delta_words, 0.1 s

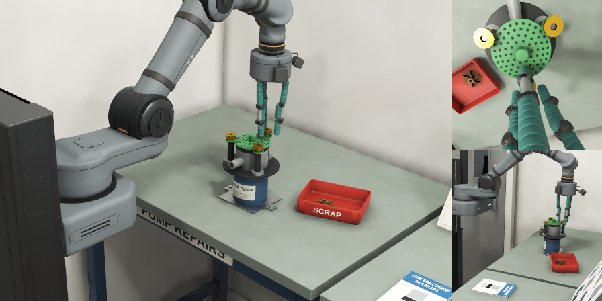R 118 732 1736, -1 100 0, -98 -1 19, 34. Base. Camera 912, 1 42 91, 100 -2 0

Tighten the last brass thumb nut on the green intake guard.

R right 0 ccw 30 B500500500
